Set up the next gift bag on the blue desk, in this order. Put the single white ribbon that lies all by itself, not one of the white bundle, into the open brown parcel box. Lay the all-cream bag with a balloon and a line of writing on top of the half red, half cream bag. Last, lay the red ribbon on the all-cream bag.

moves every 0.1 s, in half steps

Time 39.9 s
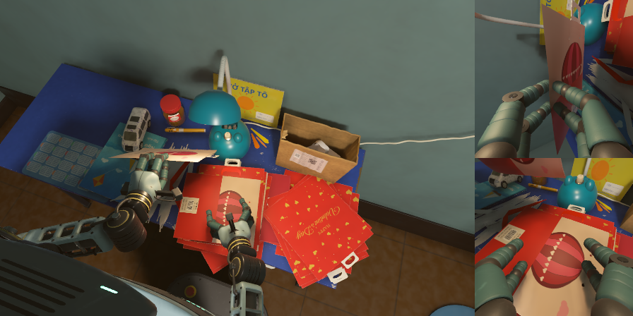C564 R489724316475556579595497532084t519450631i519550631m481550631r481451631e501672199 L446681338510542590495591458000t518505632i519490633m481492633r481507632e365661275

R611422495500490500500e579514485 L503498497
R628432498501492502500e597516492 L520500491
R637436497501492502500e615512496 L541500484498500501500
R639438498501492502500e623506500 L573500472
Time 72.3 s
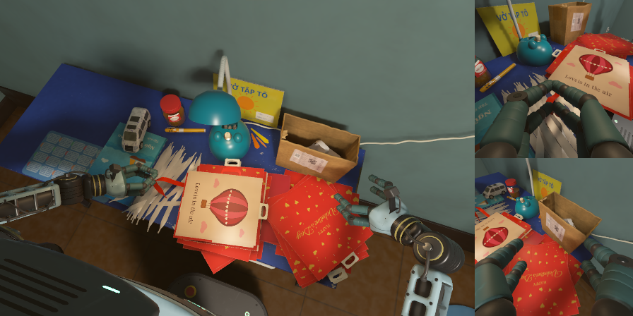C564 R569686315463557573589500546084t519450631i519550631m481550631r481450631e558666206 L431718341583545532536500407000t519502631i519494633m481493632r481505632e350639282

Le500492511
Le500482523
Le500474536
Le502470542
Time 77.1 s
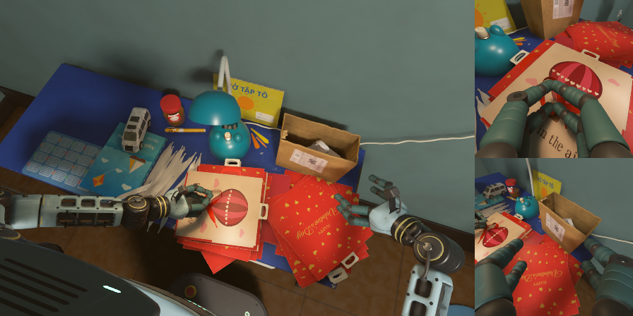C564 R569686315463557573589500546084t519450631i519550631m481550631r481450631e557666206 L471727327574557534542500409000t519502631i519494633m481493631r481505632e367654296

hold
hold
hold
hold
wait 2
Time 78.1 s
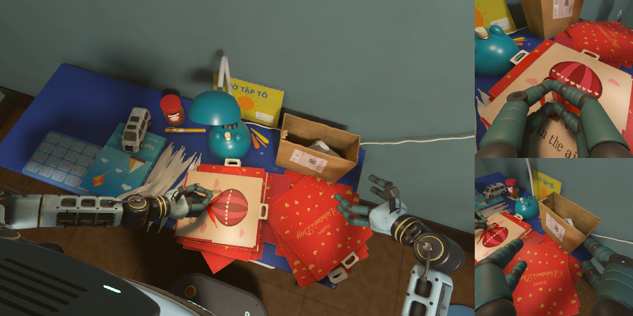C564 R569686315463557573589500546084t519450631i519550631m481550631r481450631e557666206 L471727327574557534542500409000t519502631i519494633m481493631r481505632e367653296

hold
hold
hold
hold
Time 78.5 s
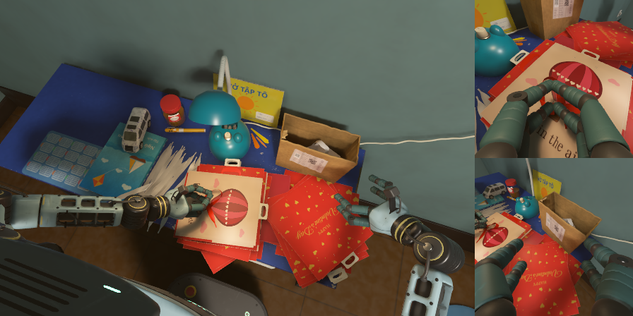C564 R569686315463557573589500546084t519450631i519550631m481550631r481450631e557666206 L471727327574557534542500409000t519502631i519494633m481493631r481505632e367654296

hold
hold
hold
hold
hold
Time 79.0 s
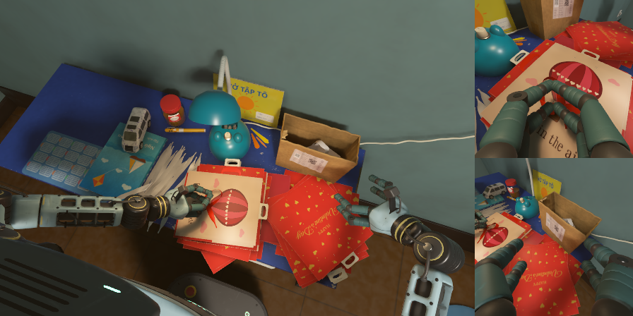C564 R569686315463557573589500546084t519450631i519550631m481550631r481450631e557666206 L471727327574557534542500409000t519502631i519494633m481493631r481505632e367654296

hold
hold
hold
hold
hold
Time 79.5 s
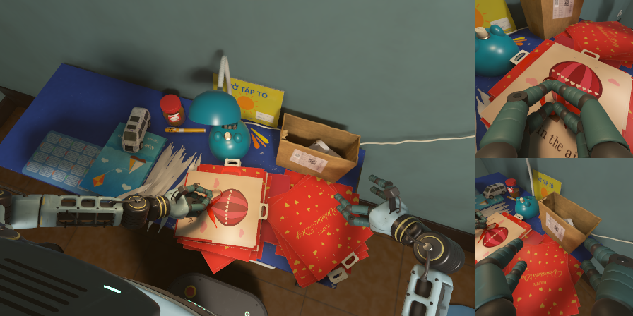C564 R569686315463557573589500546084t519450631i519550631m481550631r481450631e557666206 L471727327574557534542500409000t519502631i519494633m481493631r481505632e367653296

hold
hold
hold
hold
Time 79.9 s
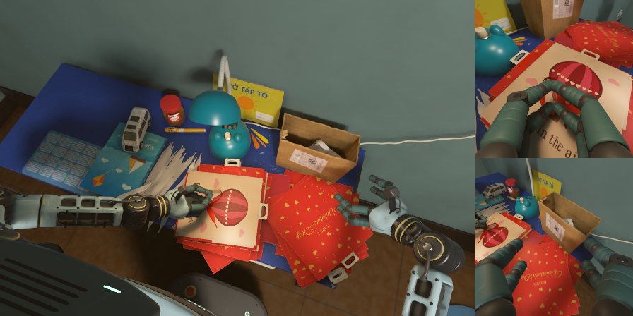C564 R569686315463557573589500546084t519450631i519550631m481550631r481450631e557666206 L471727327574557534542500409000t519502631i519494633m481493631r481505632e367654296

hold
hold
hold
hold
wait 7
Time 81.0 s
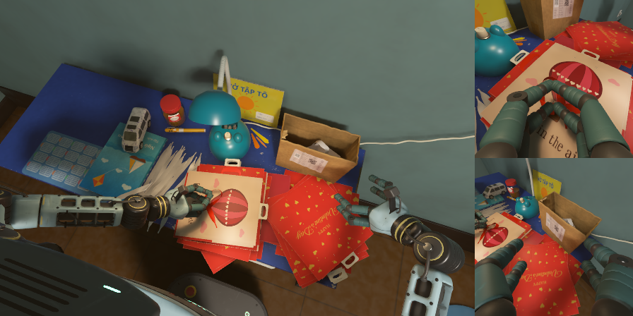C564 R569686315463557573589500546084t519450631i519550631m481550631r481450631e557666206 L471727327574557534542500409000t519502631i519494633m481493631r481505632e367654296

hold
hold
hold
hold
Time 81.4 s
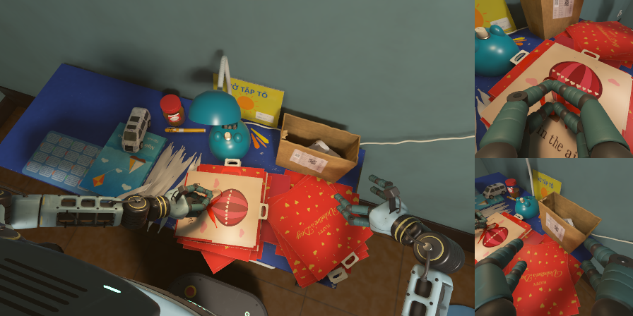C564 R569686315463557573589500546084t519450631i519550631m481550631r481450631e557666206 L471727327574557534542500409000t519502631i519494633m481493631r481505632e367654296

hold
hold
hold
hold
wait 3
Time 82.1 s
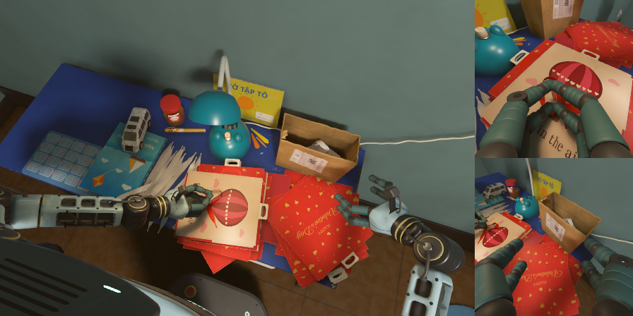C564 R569686315463557573589500546084t519450631i519550631m481550631r481450631e557666206 L471727327574557534542500409000t519502631i519494633m481493631r481505632e367654296

hold
hold
hold
hold
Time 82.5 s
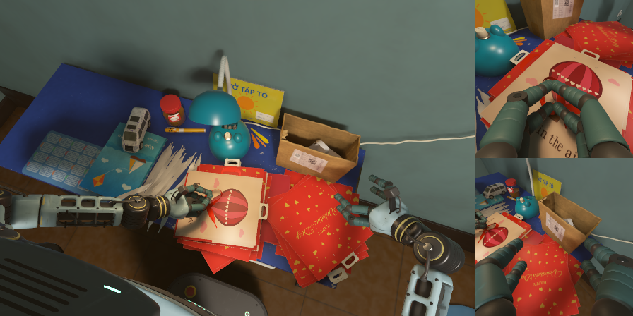C564 R569686315463557573589500546084t519450631i519550631m481550631r481450631e557666206 L471727327574557534542500409000t519502631i519494633m481493631r481505632e367654296

hold
hold
hold
hold
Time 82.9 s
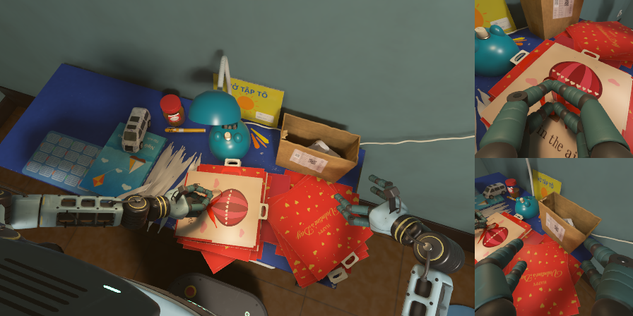C564 R569686315463557573589500546084t519450631i519550631m481550631r481450631e557666206 L471727327574557534542500409000t519502631i519494633m481493631r481505632e367654296

hold
hold
hold
hold
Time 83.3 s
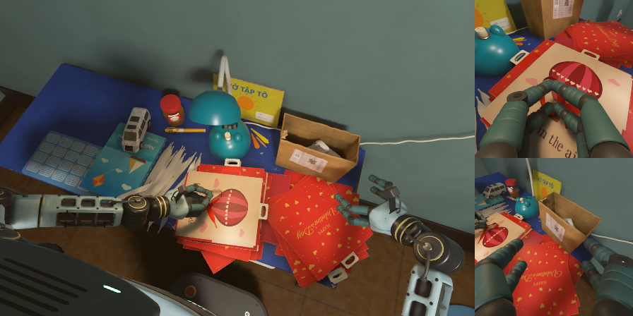C564 R569686315463557573589500546084t519450631i519550631m481550631r481450631e557666206 L471727327574557534542500409000t519502631i519494633m481493631r481505632e367654296

hold
hold
hold
hold
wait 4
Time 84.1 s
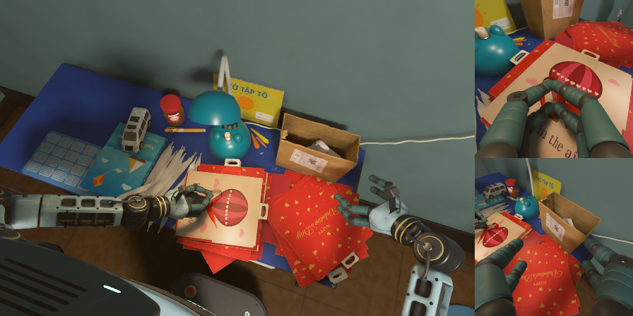C564 R569686315463557573589500546084t519450631i519550631m481550631r481450631e557666206 L471727327574557534542500409000t519502631i519494633m481493631r481505632e367654296

hold
hold
hold
hold
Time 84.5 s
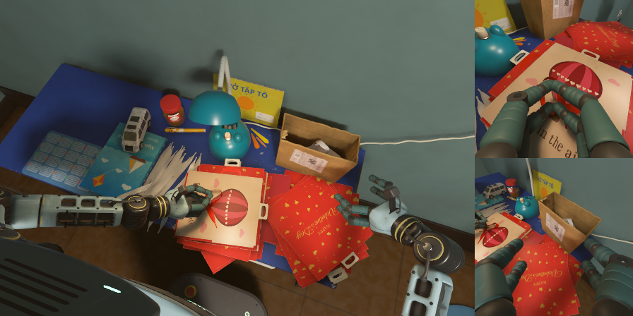C564 R569686315463557573589500546084t519450631i519550631m481550631r481450631e557666206 L471727327574557534542500409000t519502631i519494633m481493631r481505632e367654296

Lt500473480i500541464m500539468r500462467
Lt500492493i500520485m500519487r500482487
Lt500512499i500494497m500495498r500507498
Lt500516501i500487499m500487500r500513500
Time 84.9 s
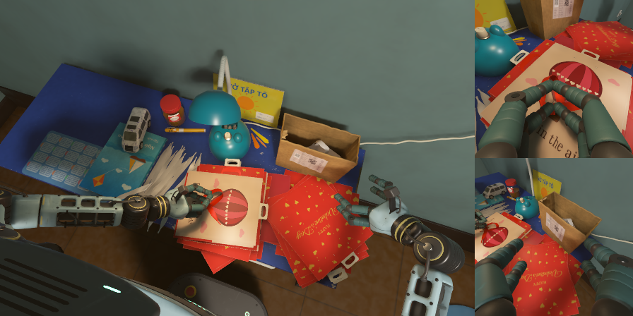C564 R569686315463557573589500546084t519450631i519550631m481550631r481450631e557666206 L471727327574557534542500409000t519506630i519494631m481493630r481507630e367653296

Lt500514501m500485501r500515500
Lt500508501i500491501m500489501r500511501
Lm500496500r500504500
Lt500502500i500497500m500498500r500502500
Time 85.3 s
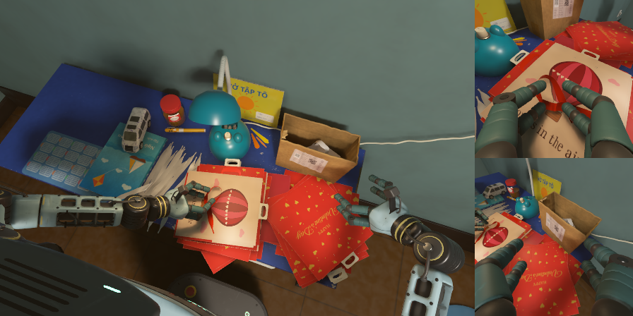C564 R569686315463557573589500546084t519450631i519550631m481550631r481450631e557666206 L471727327574557534542500409021t519519631i519482631m481480631r481520631e367653296

L497486497t500509500i500490500m500492500r500508500
L490464497e484482501
L472438504500496500500e463462496
L448416514500494500500e442442484
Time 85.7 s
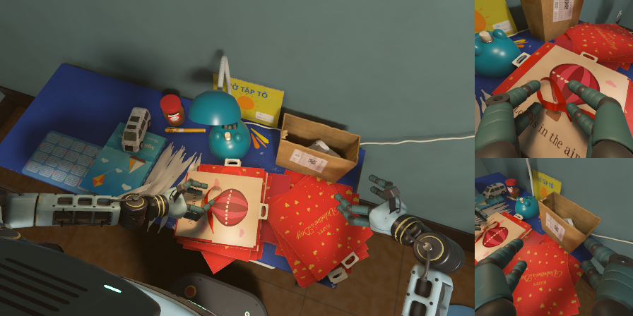C564 R569686315463557573589500546084t519450631i519550631m481550631r481450631e557666206 L469723327574558535542500409038t519527631i519473631m481473631r481527631e365651296

L421412528500488500500e431430471
L396420543500484500500e427420460
L383432553502480499500e431418454
L380440557502480499500e439418453
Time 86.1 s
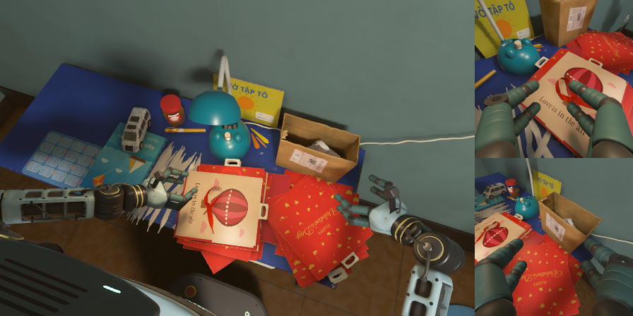C564 R569686315463557573589500546084t519450631i519550631m481550631r481450631e557666206 L456711333571558540549500413040t519528631i519472631m481472631r481528631e354640291

L395450551502482499500e452428460
L417462542502486499500e465444468
L444474528502490499500e480464479
Le489482487
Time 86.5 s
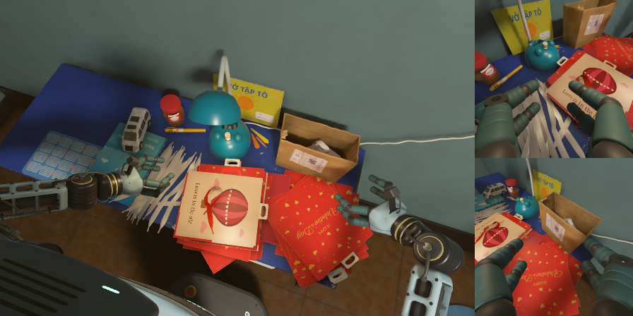C564 R569686315463557573589500546084t519450631i519550631m481550631r481450631e558666206 L441704340568558546556500417040t519528631i519472631m481472631r481528631e348630286

hold
hold
hold
hold
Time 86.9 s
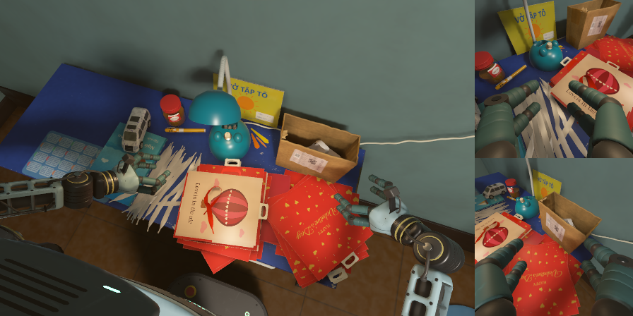C564 R569686315463557573589500546084t519450631i519550631m481550631r481450631e558666206 L440704341567557547557500418040t519528631i519472631m481472631r481528631e347629285

hold
hold
hold
hold
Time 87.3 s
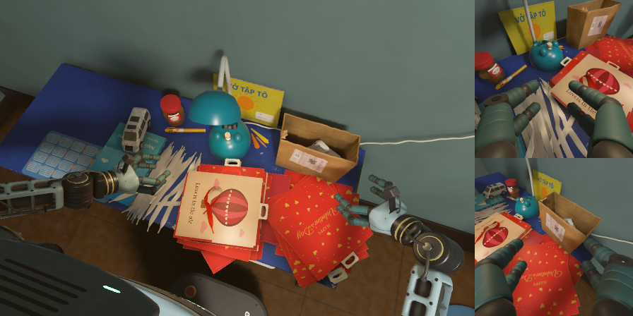C564 R569686315463557573589500546084t519450631i519550631m481550631r481450631e558666206 L440704341567557547557500418040t519528631i519472631m481472631r481528631e347629285

hold
hold
hold
hold
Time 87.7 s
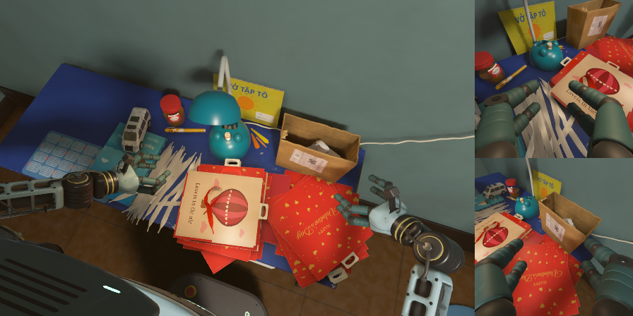C564 R569686315463557573589500546084t519450631i519550631m481550631r481450631e558666206 L440704341567557547557500418040t519528631i519472631m481472631r481528631e347629285

done
